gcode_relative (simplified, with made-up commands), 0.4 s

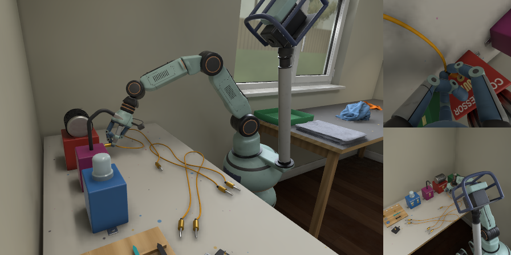R 638 -96 850, 48 13 -87, 83 23 50, 15, tips 0 28 101, 11 1 142, -6 -4 138. Base. Camera 833 855 1243, -50 -81 -32, -86 51 4

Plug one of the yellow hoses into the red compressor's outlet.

G91 G1 X2.8 Y0.0 Z0.5 A0.0 B0.0 C0.0 S16.7
